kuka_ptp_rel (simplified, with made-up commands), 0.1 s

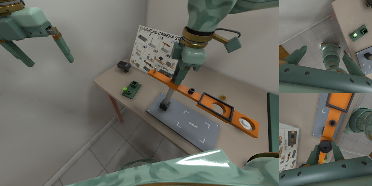R joints 146 48 -118 125 -90 95 148, 384 -198 237, 1 1 -100, -94 33 -1, 36. L joints 130 44 -97 98 158 -126 100, 472 218 300, 0 0 -100, 0 -100 0, 110. Torso joints 289. Base. Camera 159 -14 471, 60 -11 -79, -19 -98 0

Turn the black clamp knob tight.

R: PTP_REL {A1 0.68, A2 -0.77, A3 -1.02, A4 -0.33, A5 0.70, A6 -0.47, A7 5.90}
R: GRIP(0.0)
L: PTP_REL {A1 -0.06, A2 0.06, A3 0.01, A4 0.03, A5 -0.06, A6 0.03, A7 -0.04}
